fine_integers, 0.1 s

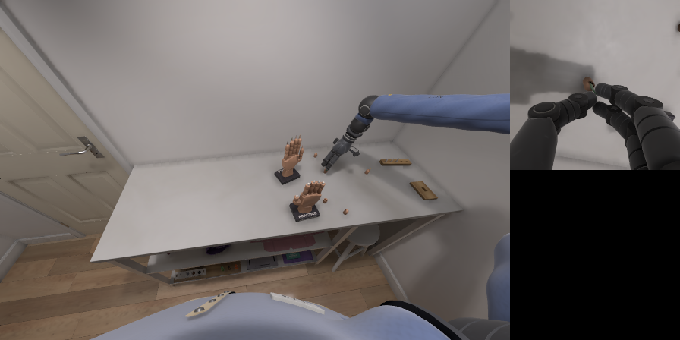R 810 -385 911, -8 28 -96, -69 67 26, 0, tips 0 -9 176, 15 9 178, -15 7 178. Base. Camera 136 -5 1609, 67 3 -75, 4 -100 -1
80971,-38505,91061,-11685,28426,4606,0,0,-855,17638,1517,938,17758,-1517,719,17773,0,0,0

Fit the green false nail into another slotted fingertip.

80978,-38512,90784,-11681,28430,4599,0,0,-744,17599,1517,804,17718,-1517,759,17810,2,2,5
